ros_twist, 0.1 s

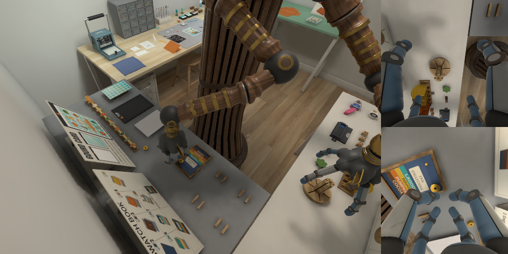R 469 -329 67, 0 0 -100, -31 -95 0, 38, tips 0 -29 179, 29 0 179, 0 29 179, -28 0 179. L 661 284 213, 0 0 -100, 0 -100 0, 195, tips 0 110 179, 110 0 179, 0 -110 179, -110 0 179. Base. Camera 927 -275 859, -62 3 -78, 1 100 3

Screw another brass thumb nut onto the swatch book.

right_twist: {linear: {x: -0.042, y: -0.109, z: 0.005}, angular: {x: -0.02, y: -0.01, z: 1.88}}
right_gripper: {position: 0.038}
right_thumb: {thumb_x: 0.000, thumb_y: 0.000, thumb_z: 0.000}
right_index: {index_x: 0.000, index_y: 0.000, index_z: 0.000}
right_middle: {middle_x: 0.000, middle_y: 0.000, middle_z: 0.000}
right_ring: {ring_x: 0.000, ring_y: 0.000, ring_z: 0.000}
left_twist: {linear: {x: 0.000, y: 0.000, z: 0.000}, angular: {x: 0.00, y: 0.00, z: 0.00}}
left_gripper: {position: 0.195}
left_thumb: {thumb_x: 0.000, thumb_y: 0.000, thumb_z: 0.000}
left_index: {index_x: 0.000, index_y: 0.000, index_z: 0.000}
left_middle: {middle_x: 0.000, middle_y: 0.000, middle_z: 0.000}
left_ring: {ring_x: 0.000, ring_y: 0.000, ring_z: 0.000}
cmd_vel: {linear: {x: 0.000, y: 0.000}, angular: {z: 0.00}}
